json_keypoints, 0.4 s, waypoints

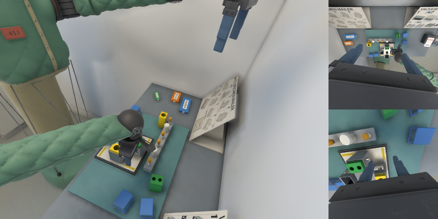R 746 -26 132, -1 0 -100, 32 -95 0, 54. L 912 158 609, 0 0 -100, 0 -100 0, 110. Base. Camera 1001 -279 740, -35 64 -68, 82 56 11
{"right": {"points": [747.3, -25.3, 252.0, 734.6, 9.3, 132.0, 758.0, -61.1, 132.1]}, "left": {"points": [912.3, 157.9, 728.9, 912.4, 92.7, 609.1, 912.4, 222.7, 608.8]}, "base": [0.0, 0.0, 0.000]}

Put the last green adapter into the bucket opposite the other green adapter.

{"right": {"points": [867.3, -25.3, 250.8, 851.6, 7.9, 130.6, 883.8, -59.1, 130.9]}, "left": {"points": [912.5, 158.6, 728.7, 912.6, 93.2, 608.9, 912.6, 223.2, 608.5]}}
